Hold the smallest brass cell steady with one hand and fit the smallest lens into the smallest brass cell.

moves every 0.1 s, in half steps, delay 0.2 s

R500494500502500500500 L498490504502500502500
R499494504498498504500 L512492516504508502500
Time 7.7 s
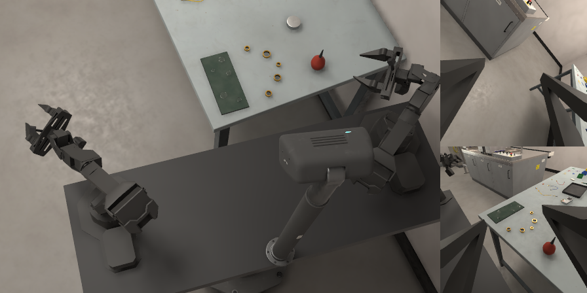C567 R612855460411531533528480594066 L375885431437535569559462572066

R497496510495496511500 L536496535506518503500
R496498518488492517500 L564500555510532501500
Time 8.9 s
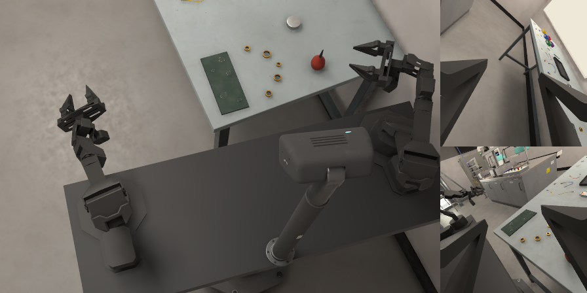C567 R607860471404515523525515596063 L410888456487529595589462524059

R469538540469512508500 L589498558499550506500
R465542540469514506500 L588500554497550506500
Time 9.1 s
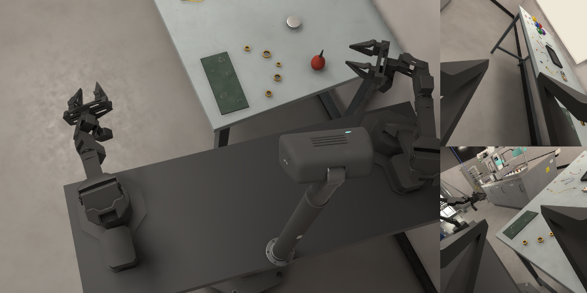C567 R604864475404513524527525593063 L419889461503531595593464509058

R463544540469516504497 L586502549497552508500
R461544539472516500500 L587500547497552508500
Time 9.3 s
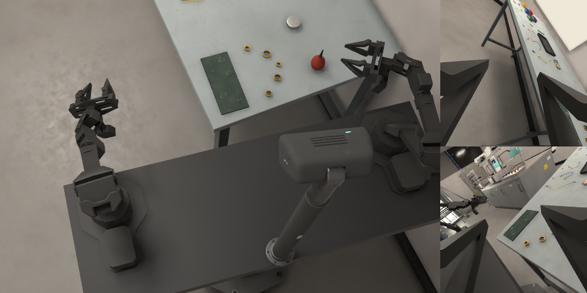C567 R602866477404514526529532590063 L424890464512532594594465500058

R461536539474518497500 L585498547497552508497
R459534539476518495500 L583498547497550508500
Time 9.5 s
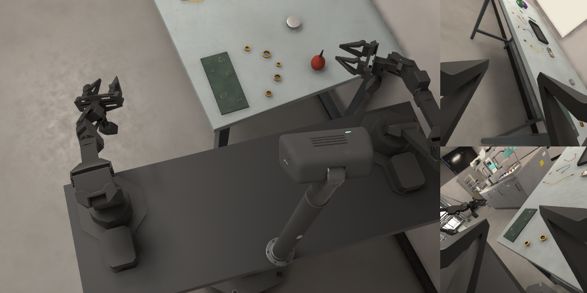C567 R599871481406517529534540585060 L433892469528535590593467484058

R459536537477518493500 L581498545497550510500
R459538537479518491500 L581500543497550510500
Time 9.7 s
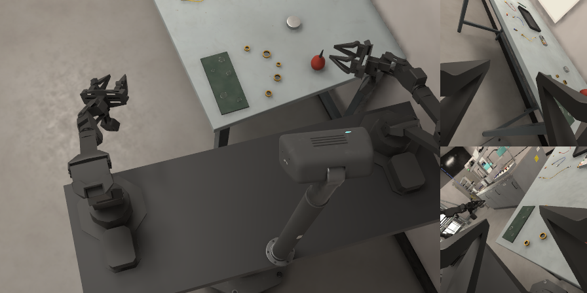C567 R596874483407520531537544582060 L438892471536536586591467475055

R459538537479520489497 L583502543495550509500
R457538535482520486500 L583502541495550511500
